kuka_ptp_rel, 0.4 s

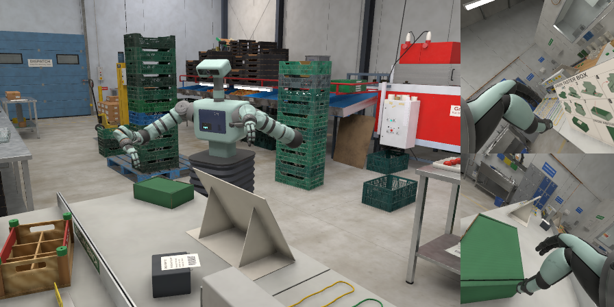R joints 45 41 -24 86 107 -77 -3, 546 -138 164, -3 33 -95, 56 79 26, 66, tips 13 0 105, 17 79 105, 4 78 105. L joints 22 72 5 124 54 -110 95, 481 475 348, 45 36 -82, -64 -51 -57, 37, tips 13 -15 105, 17 -64 106, 4 -64 105. Torso joints 319. Base. Camera 1757 1188 655, -82 -52 -24, -54 84 1

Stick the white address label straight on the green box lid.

L: GRIP(36.4)
SET_base({forward -7.7, left 22.7, turn_left -1.57})
